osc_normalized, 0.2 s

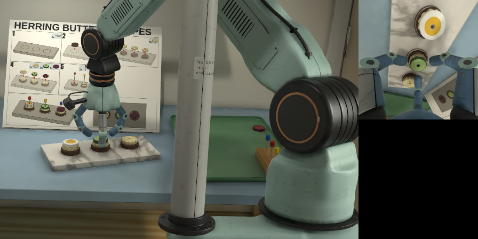R 452 361 43, 9 0 -100, 99 10 9, 48, tips 0 -32 133, 28 16 133, -28 16 133. Base. Camera -916 326 604, 93 -11 -34, -9 -99 7

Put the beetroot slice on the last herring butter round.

[0.044, -0.113, 0.048, -0.006, 0.005, 0.028, 0.32, 0.000, 0.000, 0.000, 0.000, 0.000, 0.000, 0.000, 0.000, 0.000, 0.000, 0.000, 0.000]
